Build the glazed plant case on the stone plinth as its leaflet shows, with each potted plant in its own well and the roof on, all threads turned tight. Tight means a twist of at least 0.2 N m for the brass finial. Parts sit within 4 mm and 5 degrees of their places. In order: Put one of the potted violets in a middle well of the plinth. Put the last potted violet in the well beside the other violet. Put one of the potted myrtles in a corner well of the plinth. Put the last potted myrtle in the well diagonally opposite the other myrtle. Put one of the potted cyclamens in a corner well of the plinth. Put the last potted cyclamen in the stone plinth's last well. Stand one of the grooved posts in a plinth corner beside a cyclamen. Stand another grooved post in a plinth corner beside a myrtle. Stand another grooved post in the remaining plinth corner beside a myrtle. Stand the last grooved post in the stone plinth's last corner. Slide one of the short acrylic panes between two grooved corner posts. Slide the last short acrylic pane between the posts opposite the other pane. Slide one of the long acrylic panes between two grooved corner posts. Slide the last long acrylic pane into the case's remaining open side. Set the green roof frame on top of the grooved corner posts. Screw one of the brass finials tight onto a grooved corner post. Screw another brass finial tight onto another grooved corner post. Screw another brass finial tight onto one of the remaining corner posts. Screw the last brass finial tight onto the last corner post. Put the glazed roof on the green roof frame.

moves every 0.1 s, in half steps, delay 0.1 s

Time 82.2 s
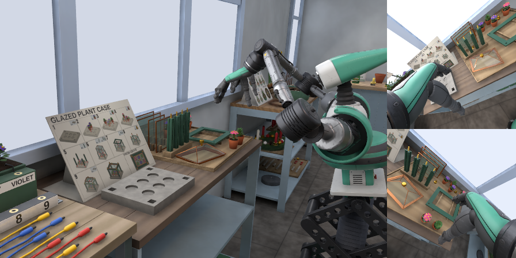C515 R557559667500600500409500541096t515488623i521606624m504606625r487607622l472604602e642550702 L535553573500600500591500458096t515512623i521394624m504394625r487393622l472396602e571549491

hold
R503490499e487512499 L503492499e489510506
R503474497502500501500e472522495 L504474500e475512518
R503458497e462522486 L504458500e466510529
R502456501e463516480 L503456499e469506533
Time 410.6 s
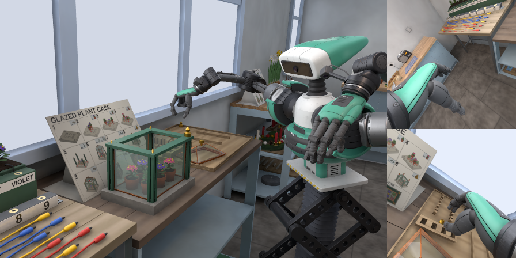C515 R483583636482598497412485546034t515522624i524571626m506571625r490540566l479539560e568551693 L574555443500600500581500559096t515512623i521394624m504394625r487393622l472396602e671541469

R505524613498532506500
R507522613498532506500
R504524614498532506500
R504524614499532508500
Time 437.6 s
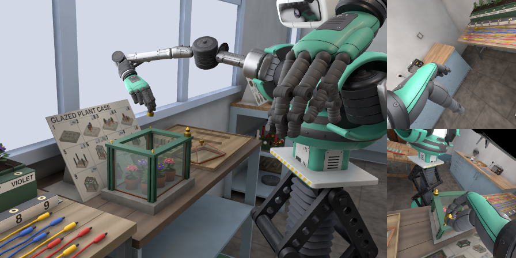C515 R458562572537593503542486410008t514534624i523557625m506557624r490543556l478541551e507511585 L534518361500600500581500558096t515512623i521394624m504394625r487393622l472396602e632503382

R502508501
R501524503
R500520500
hold
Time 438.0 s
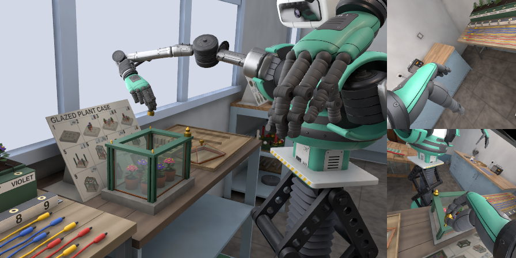C515 R459564572538593503541486410008t514534624i523557625m506557624r490543556l478541551e508510584 L534518361500600500581500558096t515512623i521394624m504394625r487393622l472396602e632503382

hold
hold
hold
hold
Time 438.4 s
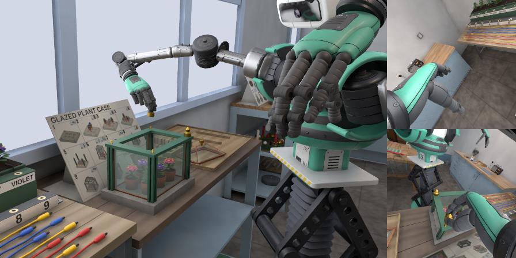C515 R459564571537593503541486410008t514534624i523557625m506557624r490543556l478541551e508510585 L534518361500600500581500558096t515512623i521394624m504394625r487393622l472396602e632503382

hold
R501500498499500497500
R503500499500500496500
R503500499500500496500e493502491
Re495496491
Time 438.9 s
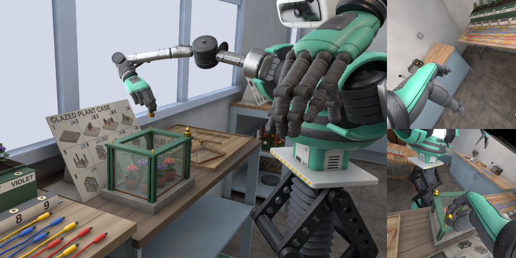C515 R459564571539592503541485410008t514534624i523557625m506557624r490543556l478541551e507511584 L534518361500600500581500558096t515512623i521394624m504394625r487393622l472396602e632503382

hold
hold
hold
R500500500500506500500
R500500500498512499500
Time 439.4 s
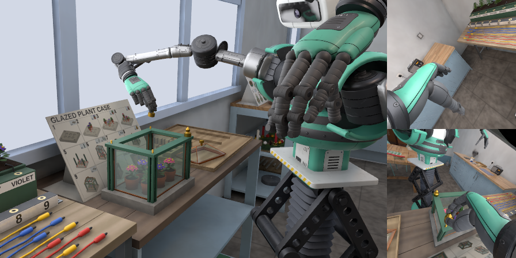C515 R459564571540592502541485410008t514534624i523557625m506557624r490543556l478541551e507510583 L534518361500600500581500558096t515512623i521394624m504394625r487393622l472396602e632503382

R500498500498520499500
R501498503498526499500e522508540
R501498503496534498500
R500500504497538497500
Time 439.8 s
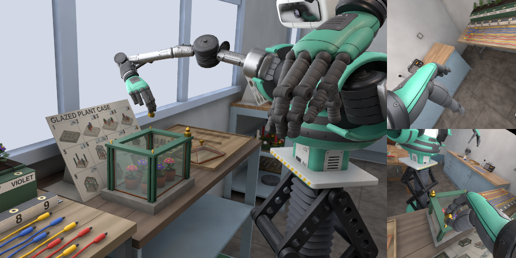C515 R459564571540592497530484406008t514534624i523557625m506557624r490543556l478541551e509510587 L534518361500600500581500558096t515512623i521394624m504394625r487393622l472396602e632503382

R500500504496538498500e538510550
R501500503496538498500
R501500503496540498500e545516553
R501498503496540498500
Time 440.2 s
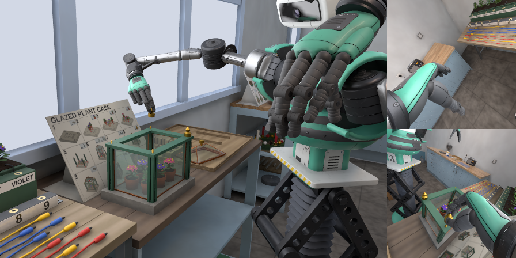C515 R459564571539591484504481402008t514534624i523557625m506557624r490543556l478541551e517512597 L534518361500600500581500558096t515512623i521394624m504394625r487393622l472396602e632503382

R503500503496540498500e551518549
R501498503496538498500
R501500503496538498500e554524542
R501498503496538498500
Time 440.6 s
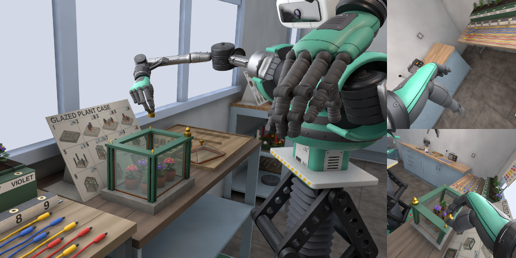C515 R459564571535590472477480405008t514534624i523557625m506557624r490543556l478541551e526515606 L534518361500600500581500558096t515512623i521394624m504394625r487393622l472396602e632503382

R503500503496540498500
R501498503496540498500
R503498503496540498500
R504500502496538498500
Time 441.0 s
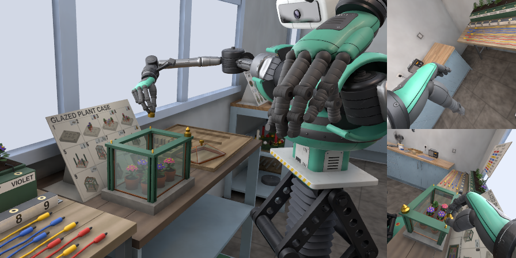C515 R459564571527589462452478415008t514534624i523557625m506557624r490543556l478541551e538520613 L534518361500600500581500558096t515512623i521394624m504394625r487393622l472396602e631503382

R504500502498538499500
R502500501498538499500
R502500501496538498500
R504502502496538498500
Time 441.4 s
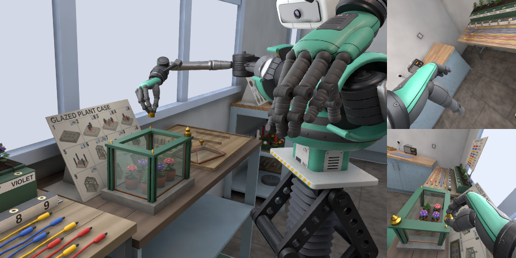C515 R459564571516588455431477431008t514534624i523557625m506557624r490543556l478541551e549524618 L534518361500600500581500558096t515512623i521394624m504394625r487393622l472396602e631503382

R504500502497540497500
R502500501497540497500e548510509
R502500501496538498500
R504500502498536499500
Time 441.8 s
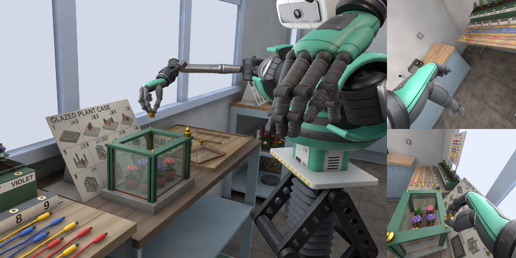C515 R459564571505586450415477453008t514534624i523557625m506557624r490543556l478541551e559528620 L534518361500600500581500558096t515512623i521394624m504394625r487393622l472396602e631503382

R502498501498532499500
R503498499498526499500
R501498498498518499500
R502500501498510499500
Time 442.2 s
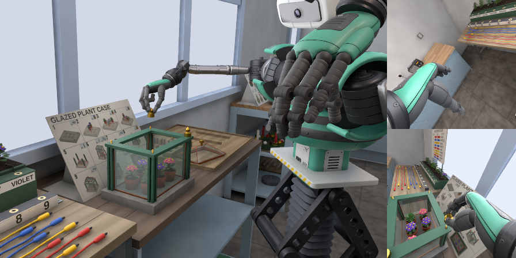C515 R459564571494586449406477473008t514534624i523557625m506557624r490543556l478541551e566529621 L534518361500600500581500558096t515512623i521394624m504394625r487393622l472396602e632503382

R500500500500504500500
hold
hold
hold
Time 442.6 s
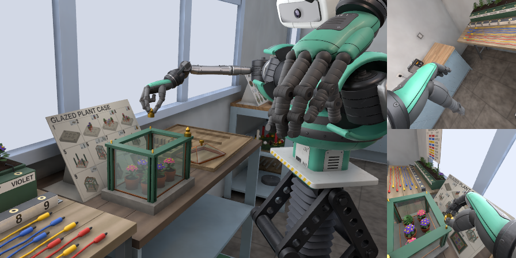C515 R459564571491585449405477478008t514534624i523557625m506557624r490543556l478541551e568529621 L534518361500600500581500558096t515512623i521394624m504394625r487393622l472396602e632503382

hold
R500502500
R500506500
R500510500
R500512500t500508497
R500512500
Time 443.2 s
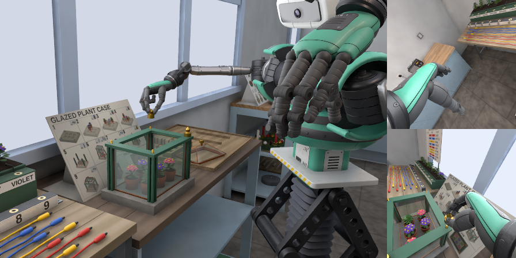C515 R459565571492585449405477478008t514534624i523557625m506557624r490543556l478541551e568529621 L534518361500600500581500558096t515512623i521394624m504394625r487393622l472396602e632503382

R498512499
R498512499t501511497i499494498m500497499
R498512499t502513496i499493497m500496498
R500510500
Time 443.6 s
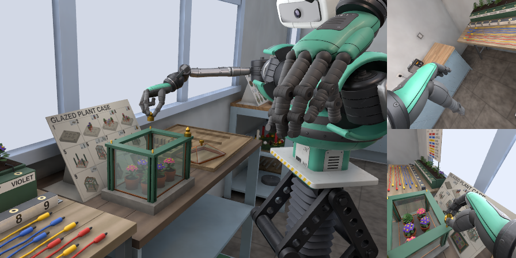C515 R458568571492585448405477478008t513534624i523557625m506557625r490543556l478541551e567529621 L534518361500600500581500558096t515512623i521394624m504394625r487393622l472396602e632503382

R500510500t502512496
R500510500
R500512500
R500512500t503513496i498493498m500495498
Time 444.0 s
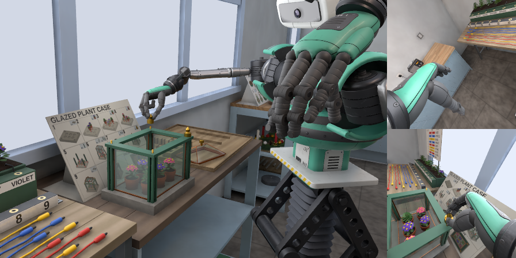C515 R458570571492585449405477478007t513535624i524556625m506557624r490543556l478541551e567529621 L534518361500600500581500558096t515512623i521394624m504394625r487393622l472396602e632503382

R500512500
R500510500
R500510500t502512496
R500512500t502511497m500496499
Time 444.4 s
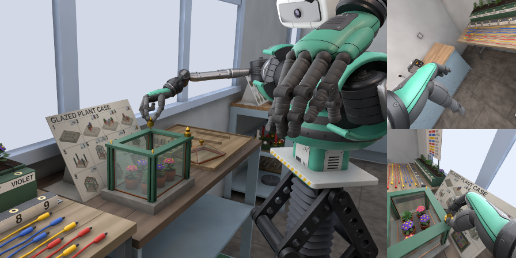C515 R458573571492585448405477478007t514534624i523557625m506557624r490543556l478541551e567529621 L534518361500600500581500558096t515512623i521394624m504394625r487393622l472396602e632503382

R500512500t502510497
R500510500i499494498m500497499
R501506498t502509498
R500498500t502508498i499495498m500498499
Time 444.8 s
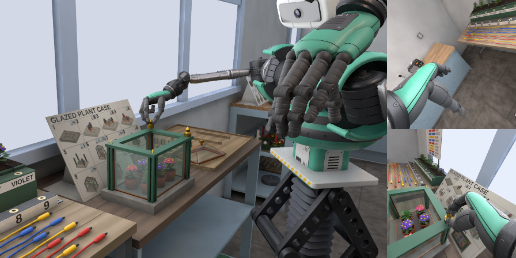C515 R458575571491585448405477478007t514534624i523556625m507557625r490543556l478541551e566529621 L534518361500600500581500558096t515512623i521394624m504394625r487393622l472396602e632503382

R500498500
hold
hold
hold
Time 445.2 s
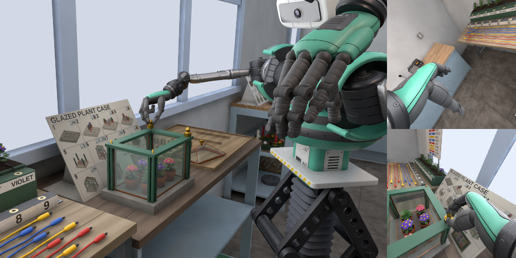C515 R458575571492585449405477478008t514534624i523556625m507557625r490543556l478541551e566529621 L534518361500600500581500558096t515512623i521394624m504394625r487393622l472396602e632503382

hold
Rt501504499i499497499m500499499
Rt500499500i500499500m500499500
Ri500501500m500501500
Rt500499500i500502500m500502500
Rt500498500i500503500m500503500
Rt500497500i500503500m500503500
Rt501492500i500509500m500509500r500500503l500500502
Ri500510500m500510500r500499504l500499503
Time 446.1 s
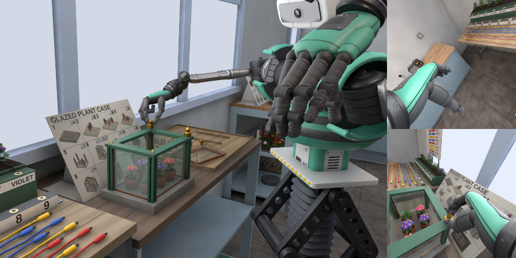C515 R458575571492585449405477478015t514530624i524560625m507560625r490543556l478541551e566529621 L534518361500600500581500558096t515512623i521394624m504394625r487393622l472396602e632503382

Ri500508500r500498507l501498506
hold
Rr500500503l500500503
Rr500500502l500500502
